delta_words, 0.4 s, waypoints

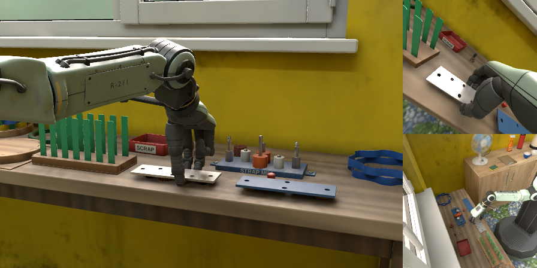R -31 282 863, 1 100 3, 32 -3 95, 50, tips 20 21 148, 31 90 150, 8 90 149, -13 48 76. Camera 304, 0 23 97, 100 0 0

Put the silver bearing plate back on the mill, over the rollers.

R right 9 up 24 away 3 close 15t503538489i498479496m499481495r500501495
